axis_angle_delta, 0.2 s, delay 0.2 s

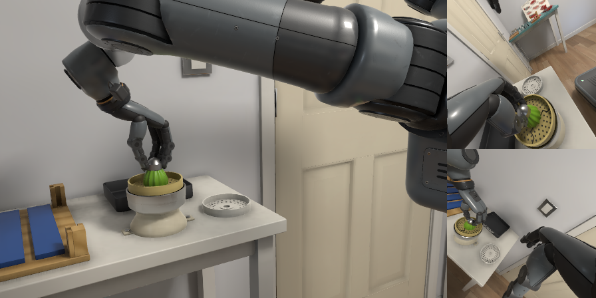R 430 87 313, 0 0 -100, 100 0 0, 96, tips 17 -13 122, 29 106 123, 6 107 125, -18 107 121. L 561 311 135, -2 0 -100, -17 99 0, 17, tips 14 -33 122, 25 -67 124, 6 -66 123, -14 -65 121. Base. Camera -193 646 344, 81 -55 -22, -57 -82 -4

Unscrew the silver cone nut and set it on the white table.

right position: 0.0 -0.1 0.0; rotation: 0.25 -0.96 -0.11 0.1
left position: -0.1 -0.2 0.1; rotation: 0.01 0.00 1.00 43.2; gripper: 0.3; thumb: 1.1 -3.7 -2.0; index: -0.2 2.8 -1.1; middle: 0.0 1.3 -0.4; ring: 0.0 0.4 0.0
base: 0.0 0.0 0.0
